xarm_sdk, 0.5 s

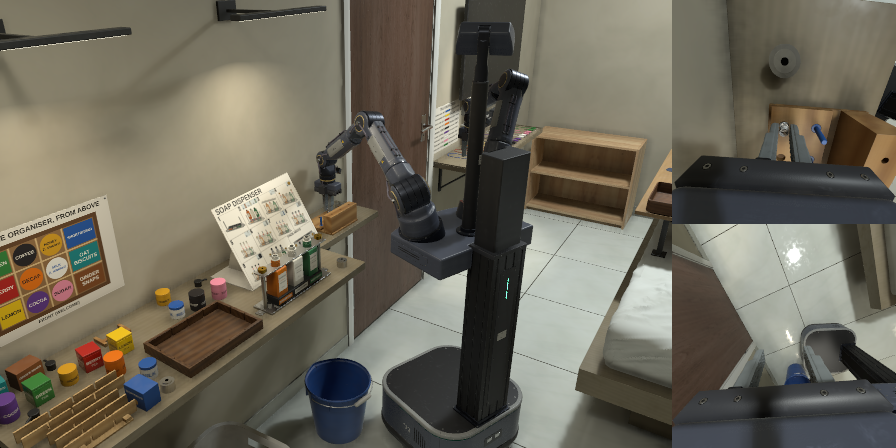R 402 -441 196, 0 0 -100, -100 -4 0, 55. L 593 195 38, -1 0 -100, -94 -35 1, 15. Base. Camera -1305 1409 982, 76 -50 -41, -56 -83 -2
right.set_servo_cartesian([401.6, -440.6, 196.1, -179.9, 0.3, -87.5])
right.set_gripper_position(426)
left.set_servo_cartesian([593.0, 194.6, 37.8, 179.7, 0.3, -69.8])
left.set_gripper_position(116)
base.move(0.0, 0.0, 0.0)

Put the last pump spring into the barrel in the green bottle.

right.set_servo_cartesian([401.7, -440.7, 195.9, -179.9, 0.2, -87.5])
left.set_servo_cartesian([593.2, 193.9, 57.7, 179.7, 0.3, -69.8])
left.set_gripper_position(2)
base.move(0.1, 0.0, 0.0)
